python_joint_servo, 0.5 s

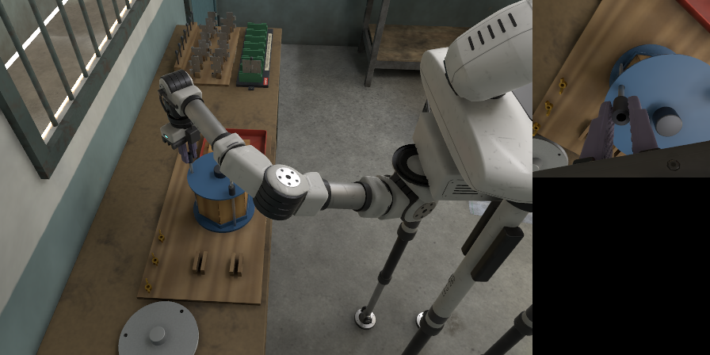R joints -25 110 85 75 71 99 -11, 800 -151 1051, 0 0 -100, -67 -74 0, 17. Torso joints 600. Camera 585 653 1829, 0 -68 -73, -100 -2 1
arm.servo_j([-0.434, 1.921, 1.491, 1.316, 1.248, 1.733, -0.186])
arm.gripper.move(0.017)
torso.move(0.600)

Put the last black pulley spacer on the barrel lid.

arm.servo_j([-0.456, 1.865, 1.532, 1.384, 1.288, 1.664, -0.211])
arm.gripper.move(0.000)
